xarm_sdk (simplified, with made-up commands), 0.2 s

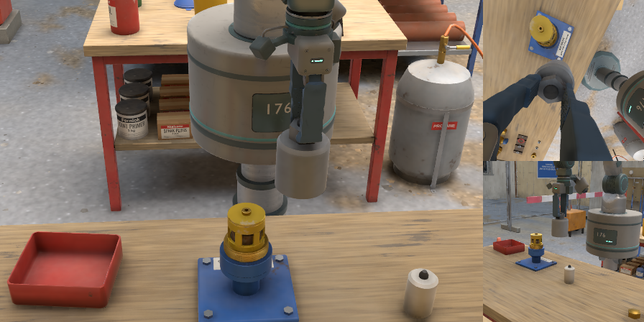R 507 -103 255, -1 0 -100, -99 14 1, 39. Camera 1311 -430 721, -82 24 -53, 28 96 0
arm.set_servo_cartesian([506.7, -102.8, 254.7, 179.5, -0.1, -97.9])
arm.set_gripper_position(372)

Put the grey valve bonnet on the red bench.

arm.set_servo_cartesian([496.7, -78.3, 231.0, 180.1, 0.5, -106.1])
arm.set_gripper_position(279)
